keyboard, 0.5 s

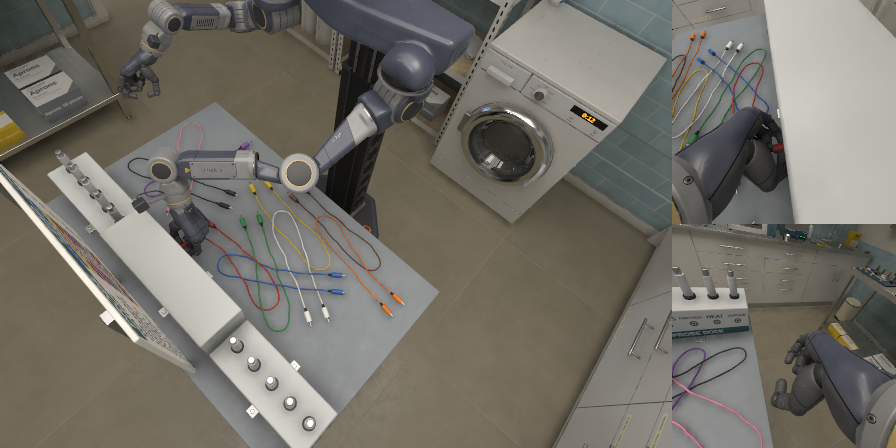R -479 854 840, 9 91 -41, -98 0 -21, 14, tips 17 26 106, 18 67 107, 6 43 74, -10 40 66, -21 39 59. L -310 937 410, -40 89 -21, -83 -26 50, 1, tips 14 -36 105, 19 -58 108, 6 -45 63, -10 -43 56, -22 -42 51. Base. Camera 982, 9 88 47, 100 -10 0

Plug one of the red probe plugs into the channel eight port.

R> a1 s1 L> d6 f2 w6 e6 x1 thumb 2 0 1
